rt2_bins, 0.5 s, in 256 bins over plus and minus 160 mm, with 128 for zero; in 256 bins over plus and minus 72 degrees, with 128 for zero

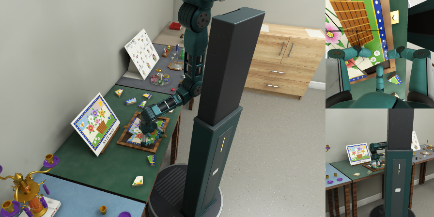R 162 159 23, -14 -16 -98, -97 22 10, 43, tips 0 -31 137, 23 13 135, -27 16 137. Base. Camera -512 751 952, 56 -55 -62, -69 -72 2

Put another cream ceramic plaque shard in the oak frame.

0 127 129 132 128 128 128 173 128 127 127 130 129 129 127 129 128 128 128 128
